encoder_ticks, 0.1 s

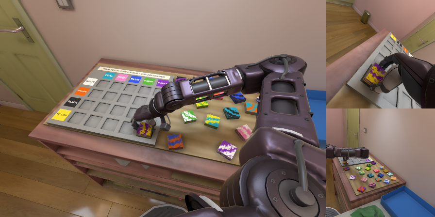R joints 89 67 -107 132 61 -43 29, 404 -136 926, 0 0 -100, 69 73 0, 47, tips 13 9 104, 20 68 105, 6 68 105, -8 35 47, -18 35 43. Torso joints 666. Base. Head -31 50. Camera 117 -43 1383, 55 -34 -76, -52 -86 0
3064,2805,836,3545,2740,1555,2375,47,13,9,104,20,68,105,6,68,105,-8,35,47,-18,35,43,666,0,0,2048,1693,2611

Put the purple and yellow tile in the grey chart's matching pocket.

3054,2802,834,3541,2727,1561,2379,32,14,28,102,20,58,104,5,57,103,-8,35,47,-18,36,43,666,0,0,2048,1693,2611
